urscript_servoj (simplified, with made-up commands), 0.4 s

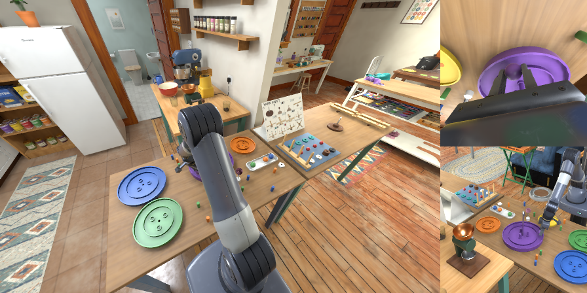R joints -1 47 88 -20 40 77, 546 -45 66, 11 -22 -97, 88 47 -1, 34. Torso joints 516. Base. Head -30 42. Camera 14 112 749, 64 -37 -67, -49 -87 0
servoj([-0.0088, 0.8189, 1.5407, -0.3531, 0.7007, 1.3481])
rq_move(175)
set_torso([0.516])
set_base([0.000, 0.000, 0.0000])
set_head([-0.5164, 0.7344])

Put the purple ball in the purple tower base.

servoj([-0.0056, 0.8183, 1.5433, -0.3540, 0.6982, 1.3470])
rq_move(187)
